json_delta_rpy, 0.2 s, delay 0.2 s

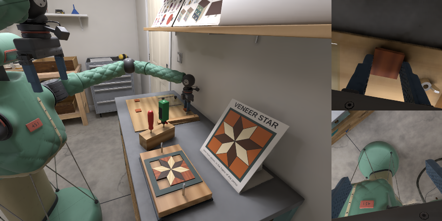R 429 -203 410, 0 0 -100, 0 -100 0, 110. L 917 398 30, 0 0 -100, 30 -95 0, 40. Camera 783 -668 553, -2 89 -45, 100 2 0

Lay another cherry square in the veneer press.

{"right": {"position": {"x": -0.4, "y": -0.4, "z": 0.1}}, "left": {"position": {"x": 2.4, "y": -26.6, "z": 29.5}, "grip": 0.28}}
